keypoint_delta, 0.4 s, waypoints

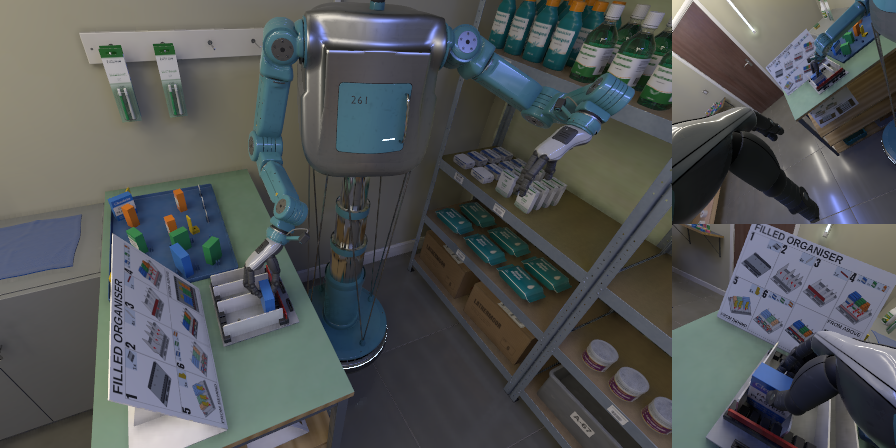R -138 756 633, 17 93 -34, -91 1 -42, 21, tips 16 28 125, 21 65 125, 4 64 125. L 495 435 723, 0 100 0, 84 0 55, 96, tips 15 12 123, 21 -106 124, 4 -106 125. Base. Camera 857, 4 63 77, 100 -6 0

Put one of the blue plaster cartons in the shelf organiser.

R502515502487501493515500506t500511497i500494498m500496498 L500500500t500500500i500500500m500500500 B500500500
